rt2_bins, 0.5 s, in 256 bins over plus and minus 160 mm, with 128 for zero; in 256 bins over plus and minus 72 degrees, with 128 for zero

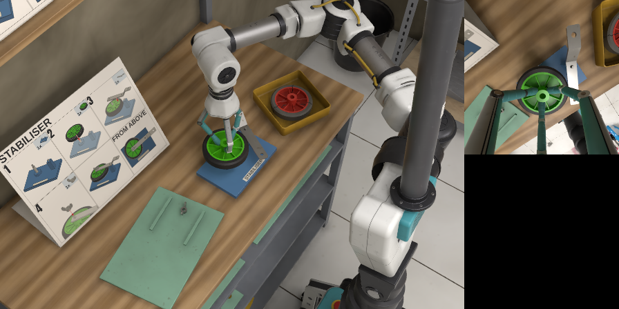R 520 -69 913, -4 0 -100, -94 -34 3, 21, tips 0 -15 198, 15 10 199, -15 9 199. Camera -55 762 2287, 32 -48 -82, -83 -55 0

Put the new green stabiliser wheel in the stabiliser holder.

0 128 128 119 128 128 128 245 128 128 128 128 128 128 128 128 128
